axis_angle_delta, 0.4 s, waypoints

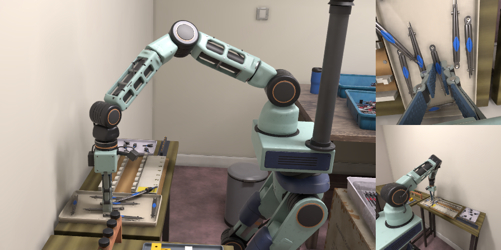R 556 248 825, 0 1 -100, -14 99 1, 13. Base. Camera 300 1355 1471, 2 -94 -33, -100 -3 4

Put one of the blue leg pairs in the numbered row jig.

position: -0.2 -0.8 4.6; rotation: 0.01 -0.09 -1.00 1.0; gripper: 0.8
base: 0.0 0.0 0.0
